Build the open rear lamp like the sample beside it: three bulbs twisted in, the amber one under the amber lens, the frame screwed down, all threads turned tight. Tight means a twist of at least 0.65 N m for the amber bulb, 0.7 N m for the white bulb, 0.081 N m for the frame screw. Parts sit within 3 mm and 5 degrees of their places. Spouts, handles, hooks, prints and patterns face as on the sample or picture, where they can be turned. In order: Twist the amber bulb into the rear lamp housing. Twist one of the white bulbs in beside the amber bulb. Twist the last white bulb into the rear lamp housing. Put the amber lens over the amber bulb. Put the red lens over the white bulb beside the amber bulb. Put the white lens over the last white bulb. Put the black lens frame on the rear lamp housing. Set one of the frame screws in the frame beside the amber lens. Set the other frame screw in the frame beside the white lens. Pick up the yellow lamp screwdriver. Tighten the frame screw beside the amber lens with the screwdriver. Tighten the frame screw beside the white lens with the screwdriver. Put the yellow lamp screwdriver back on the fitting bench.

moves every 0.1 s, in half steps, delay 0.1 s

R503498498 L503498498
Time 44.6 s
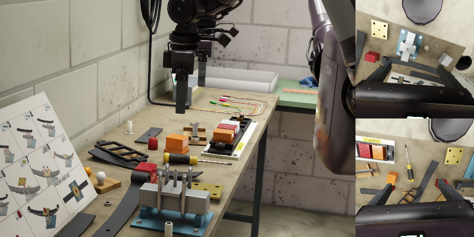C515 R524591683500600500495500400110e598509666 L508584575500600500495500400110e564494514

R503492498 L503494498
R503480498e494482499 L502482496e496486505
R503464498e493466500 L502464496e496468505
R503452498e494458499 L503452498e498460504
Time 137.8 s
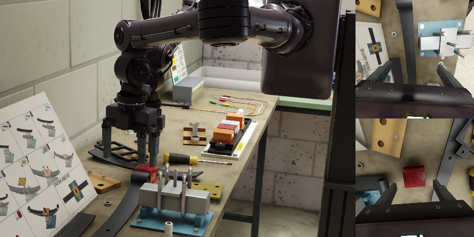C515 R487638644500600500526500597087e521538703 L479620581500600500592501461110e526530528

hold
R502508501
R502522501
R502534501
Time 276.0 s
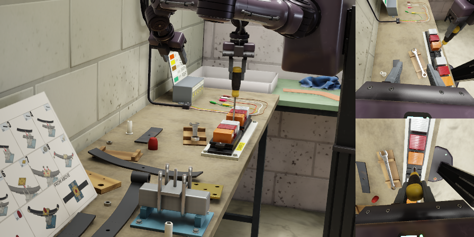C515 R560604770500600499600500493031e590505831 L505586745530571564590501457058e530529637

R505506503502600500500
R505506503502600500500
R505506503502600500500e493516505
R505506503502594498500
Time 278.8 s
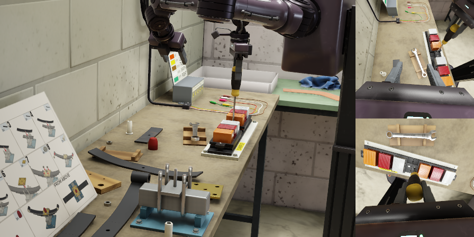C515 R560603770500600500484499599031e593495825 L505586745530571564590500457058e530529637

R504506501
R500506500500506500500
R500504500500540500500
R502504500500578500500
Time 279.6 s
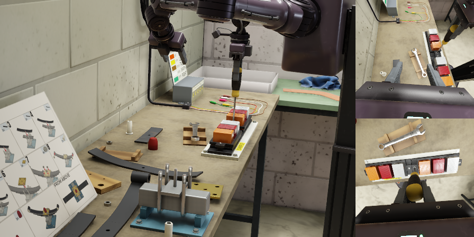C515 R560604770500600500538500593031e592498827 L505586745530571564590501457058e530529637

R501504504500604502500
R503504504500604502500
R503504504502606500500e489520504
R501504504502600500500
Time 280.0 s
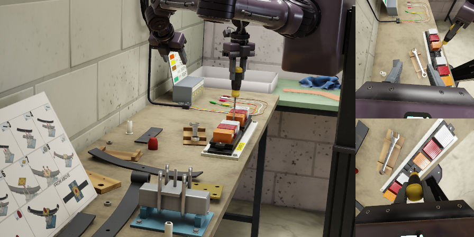C515 R560604770500600500589500545031e591502830 L505586745530571564590501457058e530529637

R503504504502566500500
hold
R503504504500516500500
hold
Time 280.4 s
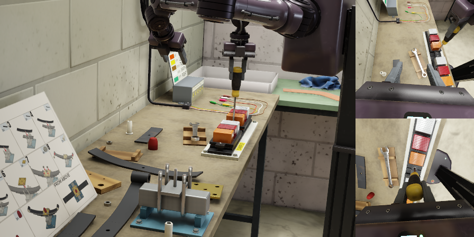C515 R560604770500600500600500504031e590504831 L505586745530571564590501457058e530529637

hold
R503502504502502500500
R503500504502494500500
R503494504
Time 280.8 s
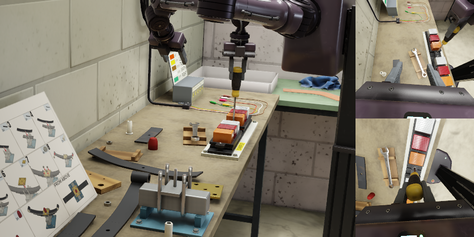C515 R560604770500600500600500504031e590504831 L505586745530571564590501457058e530529637

R503488504
hold
R504494499500498500500
hold
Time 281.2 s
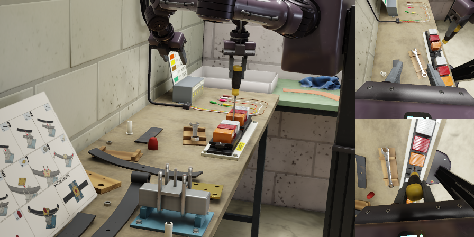C515 R560603770500600501600500506031e591503831 L505586745530571564590500457058e530529637

hold
R502492502
R502484502
R505472503500498500500e515484501
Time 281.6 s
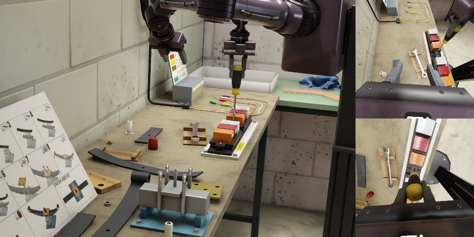C515 R560602770500600500600500507031e591503831 L505586745530571564590501457058e530529637

R506464509500496500500e524480506
R511460522500490500500e536482515
R514462538500482500500e546486526
R517472554500474500500e554492534
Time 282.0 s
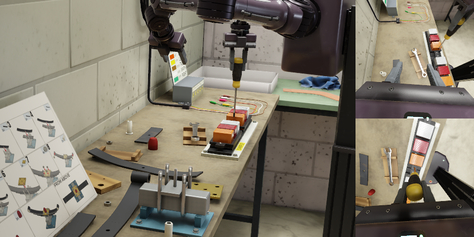C515 R561595772500600500599500511031e597499832 L505586745530571564590500457058e530530637

R519480564500470500500e558498537
R522488569500468500500e560504537
R522492571500466500500e560508535
R522496571500466500500e560514533
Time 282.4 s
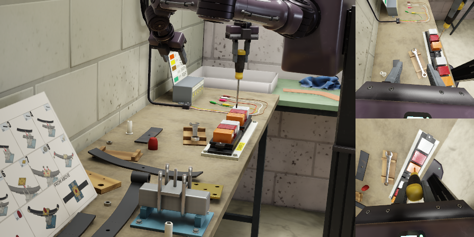C515 R564590786500600500595500532031e610498840 L505586745530571564590501457058e530529637

R522498569500466500500e559516529
R522498571500466500500
R522498571502466500500
R522502569502466502500
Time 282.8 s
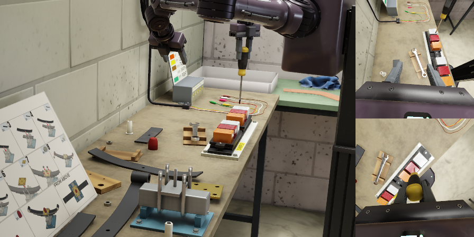C515 R568590801500600499583500556031e624502848 L505586745530571564590500457058e530529637

R519506568500466502500
R518508562500470500500
R516510552502474500500e528518509
R511508535502482500500e519508504
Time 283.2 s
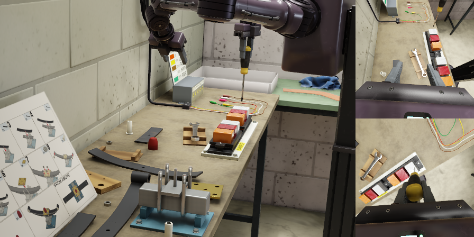C515 R573591816500600500567500574031e636509852 L505586745530571564590501457058e530529637

R508504519500482500500
R504500507500456500500
R502498502500426500500
R502498500500414500500e495492497
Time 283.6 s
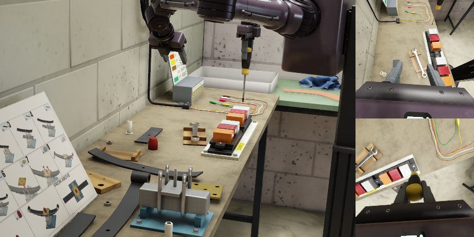C515 R574593822500600500549500587031e640511853 L505586745530571564590500457058e530530637

R502498498500412500500
R504498497500410500500
R504500499500410500500e497492496
R502500500500410500500
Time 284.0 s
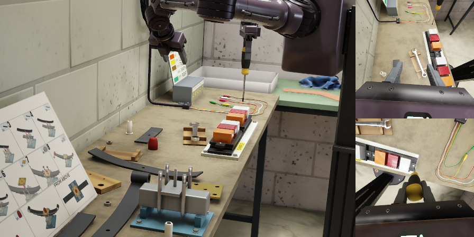C515 R574593822500600500483500599031e640510853 L505586745530571564590501457058e530529637

R502498500500410500500
R502498500500410500500e497492496
R502498500500416500500
R502498498500448500500
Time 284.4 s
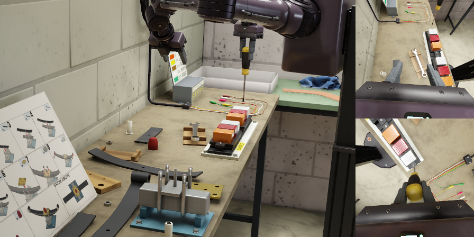C515 R574593822500600500424500565031e640509852 L505586745530571564590500457058e530530637

hold
R504498499500498500500
hold
hold
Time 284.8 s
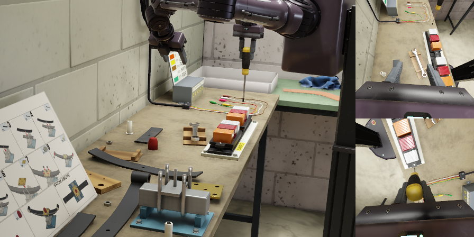C515 R574593822500600500411500546031e640509852 L505586745530571564590500457058e530530637

R502506498
R501516496
R503526495
R503532493
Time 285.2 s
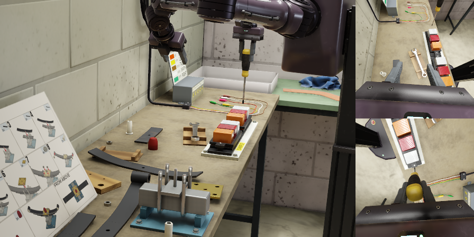C515 R574596821500600500411500546031e639509852 L505586745530571564590501457058e530530637

R501526494
R502518498
R504514497
R504510499
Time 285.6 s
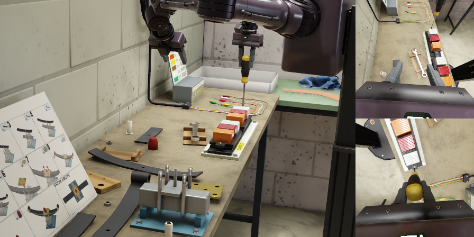C515 R574601821500600500411500546031e637511853 L505586745530571564590500457058e530530637

R502506500
R502504500
R502502500
hold
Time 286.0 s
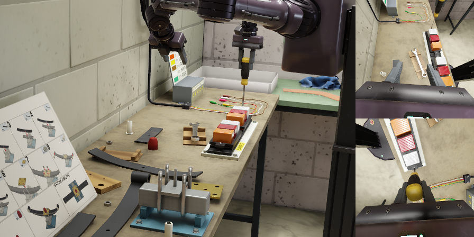C515 R574603821500600500411500546031e637512853 L505586745530571564590501457058e530530637

hold
R504502499
R506504499500506500500
R506504499500544500500e494498499
R504506499500586498500
R504504499500604498500
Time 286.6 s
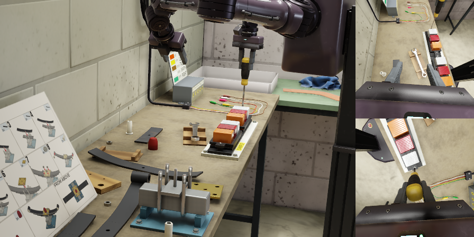C515 R574603820499600501419499558031e637512853 L506586745530571564590501457058e530529637

R504504499500606500500e494506501
R504504499500608500500
R504504499500608500500e494506503
R504504501500608500500
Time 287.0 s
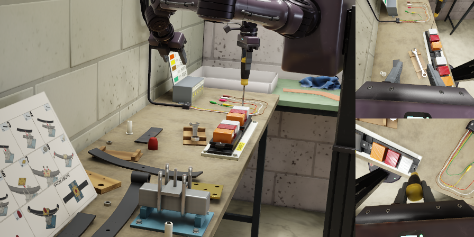C515 R574603820500600501475499597031e636513854 L505586745530571564590500457058e530530637

R504504501500608500500e494504501
R504504499500608500500
R504504499500608500500
R504504501500608500500e494504501
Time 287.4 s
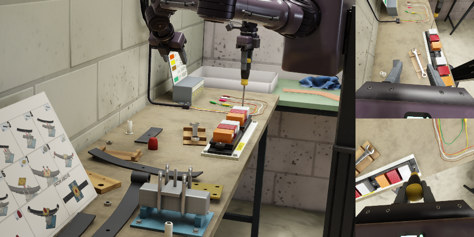C515 R574603820500600500562500579031e637514854 L505586745530571564590501457058e530529637

R502504502500608500500
R504504501500608500500
R504504501500608500500e494502499
R504504501500608498500
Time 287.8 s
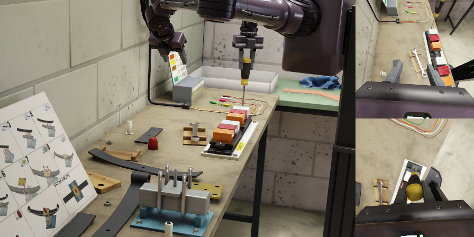C515 R574603820499600500600501509031e637516855 L505586745530571564590501457058e530529637

R504504499502608498500
R504504499502606498500
R504504501500606498500e492502500
R504504501500608498500
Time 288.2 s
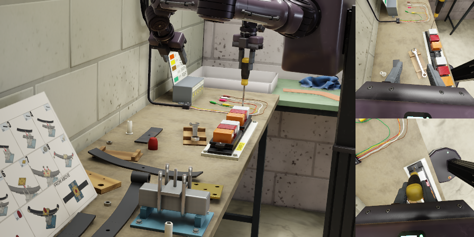C515 R574603820499600500575501434031e637517855 L505586745530571564590500457058e530529637

R506504501500608498500
R506504501500608498500e492502500
R506504499500608498500
R506504499500608498500
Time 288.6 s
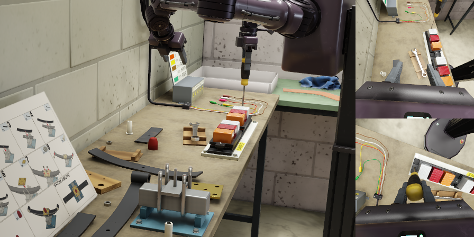C515 R574603820499600500504500400031e637518856 L505586745530571564590501457058e530529637

R504504499500600498500e490500500
R504504501500562498500
R506504501500522498500
hold
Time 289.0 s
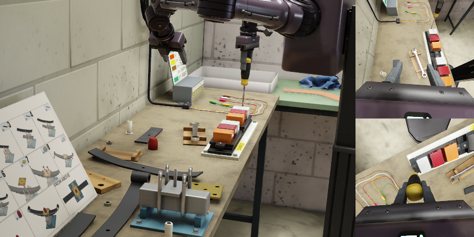C515 R574603820499600500442500419031e637519856 L505586745530571564590501457058e530529637

hold
R504498499
R504494499500494498500
R504492499500456498500
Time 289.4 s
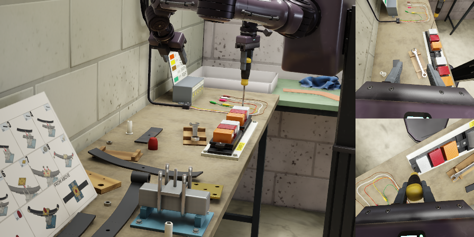C515 R574603820499600500441500420031e637519856 L505586745530571564590500457058e530529637

R504494499500416498500
R502498500500400500500e495490497
R502498500500398500500
R502498500500398500500
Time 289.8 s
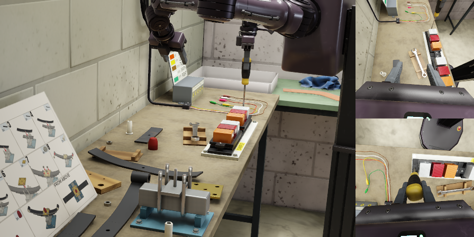C515 R574602821500600500498500400031e637518856 L506586745530571564590501457058e530529637

R502498498500398500500e496492499
R502498500500396500500
R502498500500396500500
R504500499500396500500e495492497
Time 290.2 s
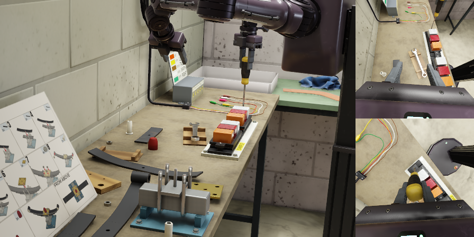C515 R574602821500600500570500428031e637517855 L505586745530571564590501457058e530529637

R504498499500396500500
R502498498500398500500
R502498498500398500500e493492497
R502498500500396500500
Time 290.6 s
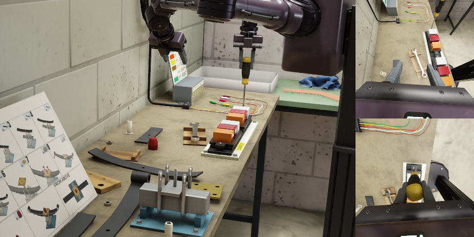C515 R574602820501600500600499499031e636516855 L505586745530571564590501457058e530529637

R502498500500396500500
R502498500498396500500e497492496
R502498500498398500500
R502498500500398502500
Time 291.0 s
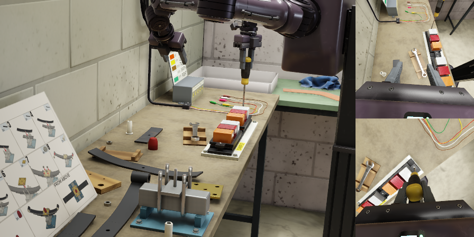C515 R574602820500600500570500571031e636515855 L505586745530571564590500457058e530529637

R504500499500396502500e499492496
R504498499500396500500
R502498500500396500500
R502498500500396500500
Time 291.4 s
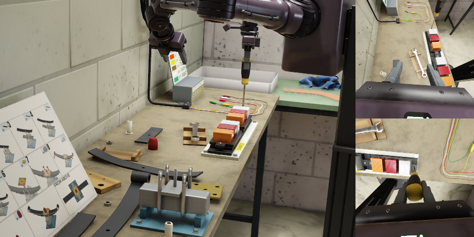C515 R574602821500600500499500600031e637513854 L505586745530571564590501457058e530529637

R502498500500396500500e495488495
R502498500500396500500
R502498498500404500500
R502500500500442500500
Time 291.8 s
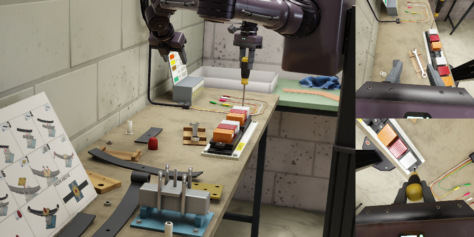C515 R574602821500600500428500570031e637512853 L505586745530571564590501457058e530529637

R502504502500480500500
R502506500
R504504497500508500500
R504504497500544498500e492496500
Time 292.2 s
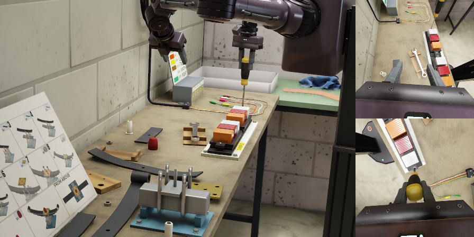C515 R574603821499600500418499557031e637512854 L505586745530571564590501457058e530529637

R504504499500584498500
R504504499500602500500
R504504499500606500500e494506503
R504504499498606500500
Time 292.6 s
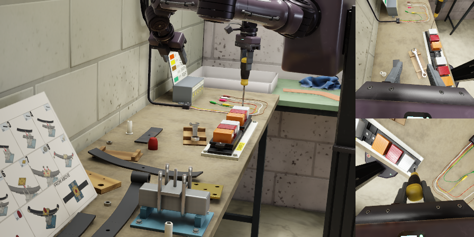C515 R574603820500600501466499594031e636513854 L505586745530571564590501457058e530529637

R504504499500606500500e494502501
R504504499500606500500
R504504499500606500500
R504502499500606500500e494504501
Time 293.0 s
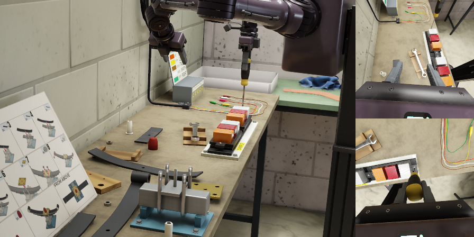C515 R574603820500600500544500590031e636514854 L505586745530571564590501457058e530529637

R504500501500606500500
R504500501500606500500
R504500499500604500500e492504500
R502500500502604498500
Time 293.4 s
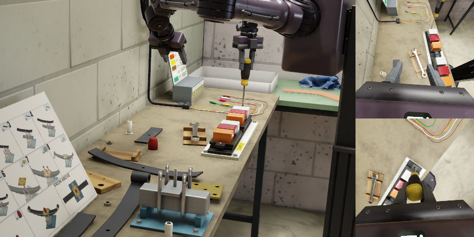C515 R574603820499600500592501540031e637516855 L505586745530571564590500457058e530529637

R502500500502604498500e488498500
R504500501500604498500
R504500501500604500500e493498497
R504500499502604498500
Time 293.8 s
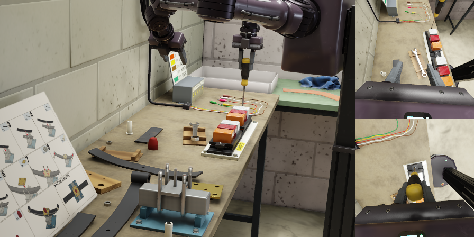C515 R574603820499600499589500454031e637517855 L505586745530571564590500457058e530529637

R504500499502604498500
R504500501500604498500
R504500501500604498500e492500500
R504500499500604498500
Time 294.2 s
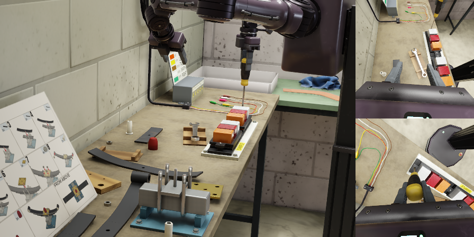C515 R574603821499600500529500404031e637518856 L505586745530571564590500457058e530529637

R506500499502604498500
R506500499500604498500e489500498
R504500499500596498500
R504500499500560498500
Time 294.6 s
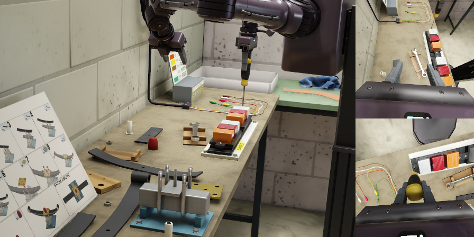C515 R574603820499600500453500412031e637519856 L505586745530571564590501457058e530529637

hold
R504500499500504498500
hold
hold
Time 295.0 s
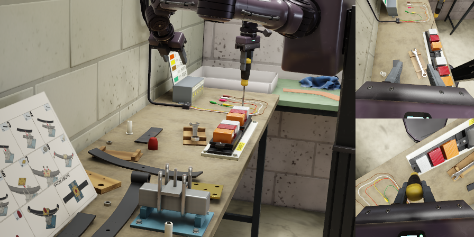C515 R574603820499600500437500422031e637519856 L505586745530571564590501457058e530529637

R504496499
R504494499500492498500
R504494499500456498500
R504496499500416498500e493490497
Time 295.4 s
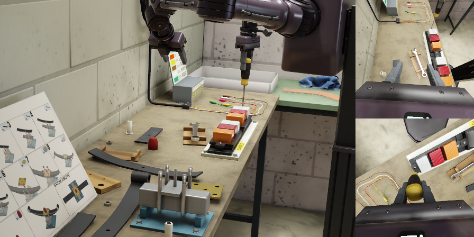C515 R574603820499600500443500418031e637519856 L505586745530571564590500457058e530529637

R504498499500400498500
R502498500502398498500
R502498500502396498500e492490500
R502498502500396500500
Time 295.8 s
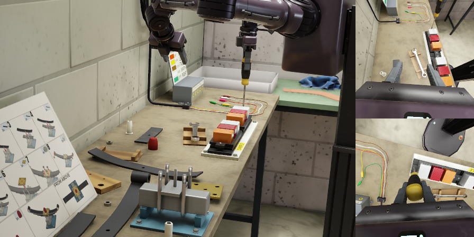C515 R574603820500600500515500401031e637518856 L505586745530571564590501457058e530529637

R502498502500396500500e495490497
R504498499502396500500
R502498500502398502500
R502500498500398500500e496494499
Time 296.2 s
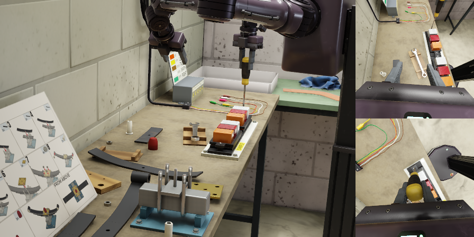C515 R574603821500600501581500442031e636517855 L505586745530571564590500457058e530529637

R502498500500396500500
R502498500498396500500e500494498
R502498500498396500500
R502498500500396500500e495490497
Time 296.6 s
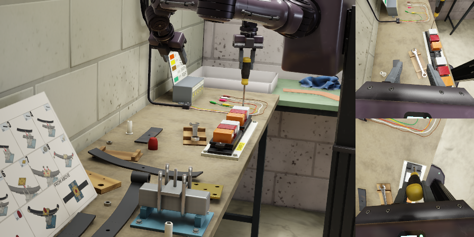C515 R574603821500600500599500517031e637516855 L505586745530571564590501457058e530529637

R504500499500398500500
R502498498500398500500
R502498498500396500500e495490497
R502498500500396500500
